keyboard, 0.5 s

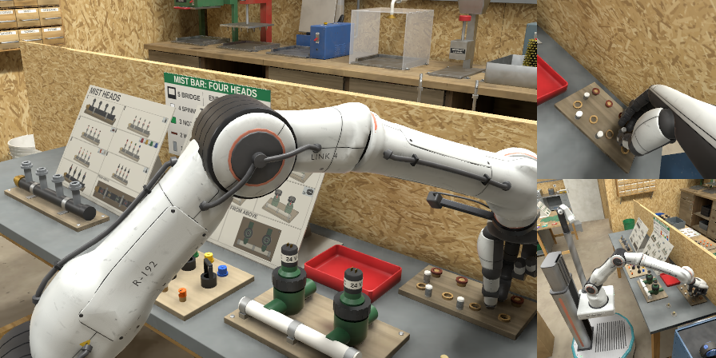R 398 539 868, 0 100 0, 52 0 86, 13, tips 21 49 177, 33 84 178, 9 83 178, -14 57 94, -31 55 85. Base. Camera 581, 0 35 94, 100 0 0

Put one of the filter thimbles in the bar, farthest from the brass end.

> f1 x11 thumb 0 5 0 index 0 -6 0 middle 0 -5 0
